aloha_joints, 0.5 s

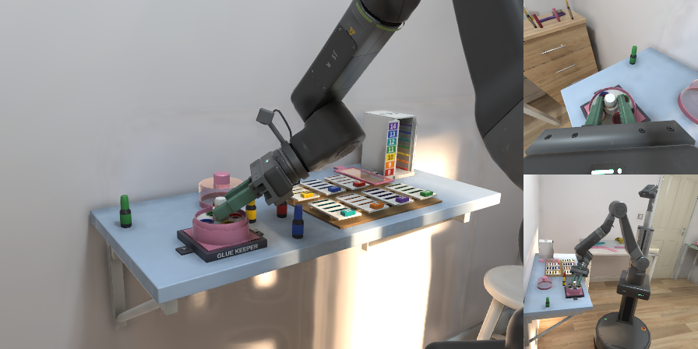R joints 64 40 94 79 49 58, 419 -378 62, 83 1 -56, 0 -100 -1, 26. Torso joints 441. Camera 400 375 333, -6 -96 -27, -100 6 1
[1.110, 0.703, 1.647, 1.381, 0.860, 1.013, 0.24, 0.441]

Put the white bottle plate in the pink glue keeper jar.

[1.111, 0.721, 1.649, 1.398, 0.856, 0.987, 0.37, 0.441]
